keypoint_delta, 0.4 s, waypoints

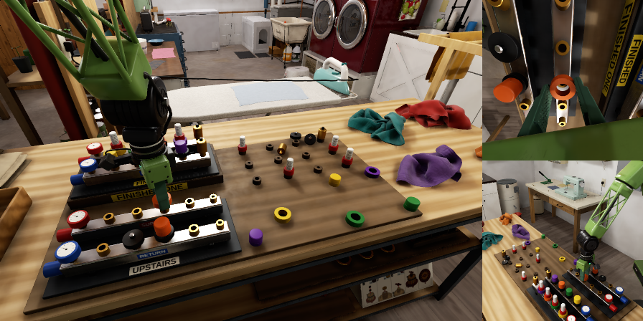R -184 418 418, 0 100 0, -50 0 86, 40. Base. Camera 1367, 0 59 81, 100 0 0

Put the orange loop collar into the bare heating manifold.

R500512500498501504502501496 B500500500
